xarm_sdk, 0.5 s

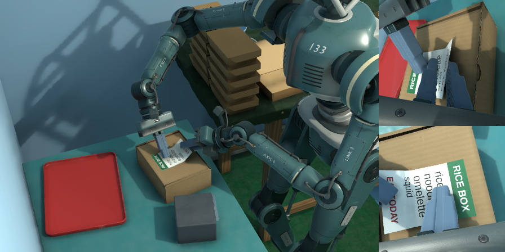R 480 -169 89, 1 60 -80, 100 0 1, 0. L 415 -152 103, 54 -67 -50, -67 1 -74, 12. Base. Camera 1029 1114 1349, -34 -69 -64, -88 47 -4
right.set_servo_cartesian([480.2, -169.2, 88.5, 179.6, -37.2, 90.2])
right.set_gripper_position(0)
left.set_servo_cartesian([414.8, -152.4, 103.2, -123.9, -26.4, -124.4])
left.set_gripper_position(96)
base.move(0.0, 0.0, 0.0)

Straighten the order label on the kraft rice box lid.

right.set_servo_cartesian([479.4, -168.2, 84.6, 179.7, -37.2, 90.1])
left.set_servo_cartesian([403.7, -114.3, 122.4, -123.9, -26.4, -124.4])
left.set_gripper_position(181)
base.move(0.1, 0.0, 0.0)
